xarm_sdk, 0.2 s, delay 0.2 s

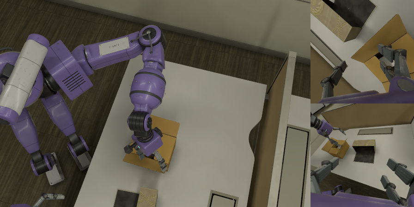R 607 -52 295, 20 75 -63, 73 -54 -42, 128. L 546 350 168, 33 8 -94, -93 -18 -33, 100. Camera 982 99 1605, -41 23 -88, 49 87 1
right.set_servo_cartesian([607.4, -51.9, 294.9, -146.4, -41.2, 30.2])
right.set_gripper_position(849)
left.set_servo_cartesian([546.2, 350.4, 167.8, -160.4, 0.7, -79.0])
left.set_gripper_position(664)

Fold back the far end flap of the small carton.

right.set_servo_cartesian([607.4, -51.8, 294.9, -146.5, -41.2, 30.2])
left.set_servo_cartesian([518.2, 382.4, 171.0, -161.1, -1.2, -63.5])
